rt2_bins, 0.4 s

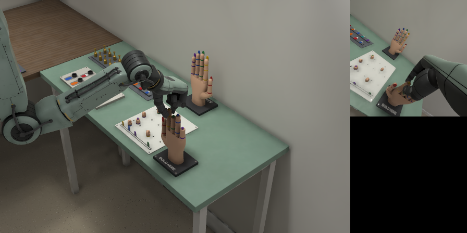R 541 24 188, 3 1 -100, 95 31 4, 1, tips 19 42 148, 21 70 149, 9 54 76, -14 52 68. Base. Camera 75 -1067 1066, 32 73 -60, 91 -41 0

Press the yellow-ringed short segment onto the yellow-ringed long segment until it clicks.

0 129 128 124 129 128 128 255 127 128 129 128 128 128 128 128 128 128 128 128 128 128 128
